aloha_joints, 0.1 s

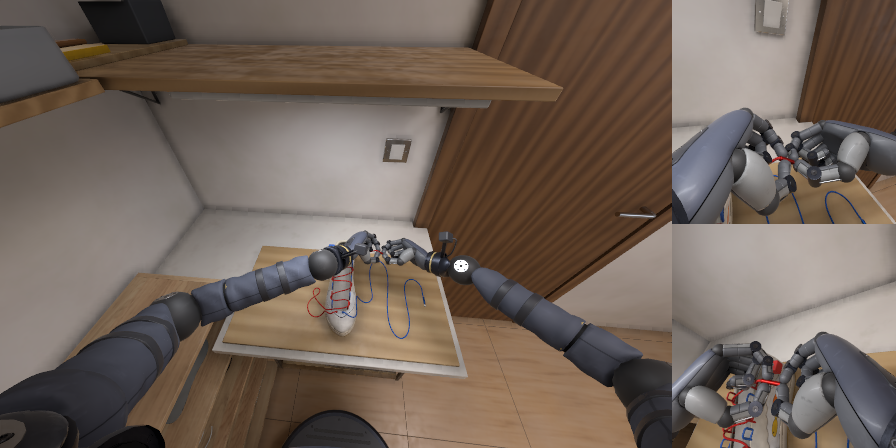R joints 38 47 -60 90 109 -20 27, 562 -96 1015, -8 93 -36, 98 2 -18, 0, tips 18 36 107, 19 52 108, 7 44 67, -10 42 59, -22 40 54. L joints 44 23 -70 95 8 -34 97, 564 -91 1023, 13 -74 -66, -98 1 -20, 0, tips 18 -36 106, 19 -54 107, 7 -44 67, -10 -41 60, -22 -40 54. Torso joints 846. Base. Camera 132 6 1560, 71 6 -70, 8 -100 0
[0.760, 0.401, -1.228, 1.660, 0.136, -0.592, 1.698, 0.00, 0.018, -0.036, 0.106, 0.019, -0.054, 0.107, 0.007, -0.044, 0.067, -0.010, -0.041, 0.060, -0.022, -0.040, 0.054, 0.655, 0.819, -1.055, 1.573, 1.911, -0.354, 0.476, 0.00, 0.018, 0.036, 0.107, 0.019, 0.052, 0.108, 0.007, 0.044, 0.067, -0.010, 0.042, 0.059, -0.022, 0.040, 0.054, 0.846, 0.000, 0.000, 0.000]

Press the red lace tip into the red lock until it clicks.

[0.760, 0.401, -1.227, 1.660, 0.135, -0.592, 1.698, 0.00, 0.018, -0.038, 0.104, 0.019, -0.051, 0.106, 0.007, -0.044, 0.067, -0.010, -0.042, 0.059, -0.021, -0.040, 0.054, 0.655, 0.819, -1.054, 1.572, 1.911, -0.354, 0.476, 0.03, 0.018, 0.032, 0.107, 0.019, 0.057, 0.108, 0.006, 0.045, 0.066, -0.011, 0.042, 0.059, -0.021, 0.040, 0.054, 0.846, 0.000, 0.000, 0.000]
